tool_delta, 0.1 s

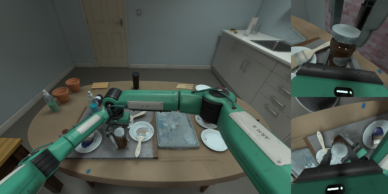R -129 532 400, -1 100 0, -100 -1 9, 52. L -123 617 390, 54 33 -78, -82 -1 -57, 57. Camera 1446, 0 62 79, 100 0 0

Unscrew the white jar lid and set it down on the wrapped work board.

R501499500501501446490 L500501500493501502490
